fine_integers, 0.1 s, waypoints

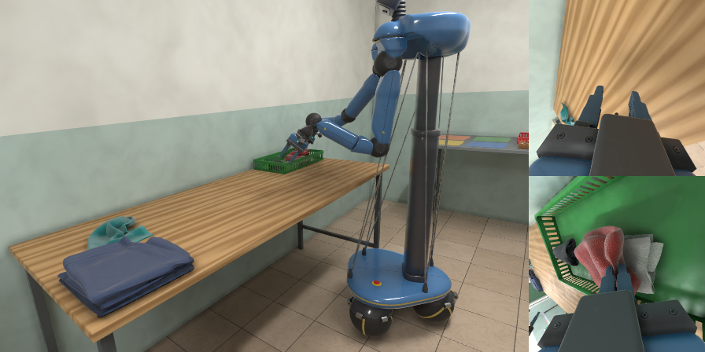R 590 -478 88, 39 49 -78, -27 -75 -60, 7. L 531 270 185, 61 0 -79, -79 0 -61, 45. Base. Camera 166 1757 505, 30 -92 -26, -95 -29 -5
59035,-47844,8816,-24633,5102,-3944,749,53073,26972,18509,-18448,18401,-6333,4450,0,0,0

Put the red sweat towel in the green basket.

58248,-49219,7117,-24763,5125,-3899,413,53071,26990,18508,-18470,18382,-6395,4450,19,-21,5
